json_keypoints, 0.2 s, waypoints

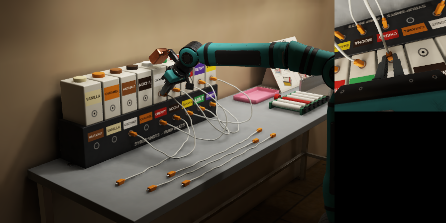R 782 -19 213, 64 -12 -76, 19 98 0, 14. Camera -175 1550 700, 49 -82 -30, -86 -51 -2
{"arm": {"points": [705.8, -4.2, 304.4, 779.1, -35.7, 213.2, 785.5, -2.3, 213.1]}}

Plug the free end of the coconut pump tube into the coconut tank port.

{"arm": {"points": [719.4, -7.5, 303.5, 794.4, -36.2, 213.2, 799.6, -9.1, 213.1]}}
